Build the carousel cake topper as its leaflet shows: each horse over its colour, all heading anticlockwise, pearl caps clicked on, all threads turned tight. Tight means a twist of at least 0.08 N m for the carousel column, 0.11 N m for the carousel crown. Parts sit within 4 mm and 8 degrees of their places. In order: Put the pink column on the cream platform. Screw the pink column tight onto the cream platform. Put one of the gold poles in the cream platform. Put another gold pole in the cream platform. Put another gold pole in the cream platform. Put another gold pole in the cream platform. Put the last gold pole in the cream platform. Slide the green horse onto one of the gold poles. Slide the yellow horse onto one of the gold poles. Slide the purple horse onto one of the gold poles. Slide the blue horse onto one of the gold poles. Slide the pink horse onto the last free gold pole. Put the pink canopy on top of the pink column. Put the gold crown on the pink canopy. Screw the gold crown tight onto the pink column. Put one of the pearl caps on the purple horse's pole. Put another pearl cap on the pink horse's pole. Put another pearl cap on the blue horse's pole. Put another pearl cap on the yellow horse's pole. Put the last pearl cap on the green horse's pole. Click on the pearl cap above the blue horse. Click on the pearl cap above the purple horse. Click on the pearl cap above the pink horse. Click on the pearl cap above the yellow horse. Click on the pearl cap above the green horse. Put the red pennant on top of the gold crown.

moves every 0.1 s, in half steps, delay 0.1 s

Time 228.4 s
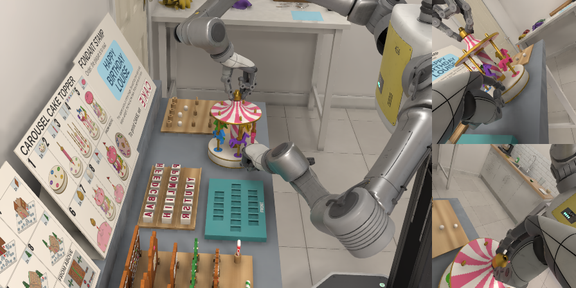C531 R523663596499600501596500528018t516532634i526567636m507566635r489544567e543591654 L535711564484593532543536417000t527415602i531381631m505456570r490459563e574655444

R503498504497614501500t502525491i497484494m499490495r500501497
R503498504497616501500t503529489i497483494m499488495r500501497
R503498504497616501500t503530489i497483494r500501497
R503498504496616500500t503530489r500501497e552486592
R503498504496602500500t502530489
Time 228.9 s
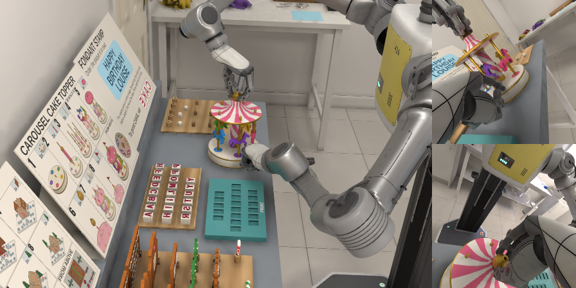C531 R523664596499600502581502441017t515532634i526566636m506565634r489545563e550592672 L535711565484593532543536417000t527415602i531381631m505456570r490459563e574655444

R505498503497576501500t502530489r500501498
R504498502497552501500t502530489r500501499
R504498502497542501500t502530489
R504498502499542502500t502530489
R506498501499542502500t502530488m500490495
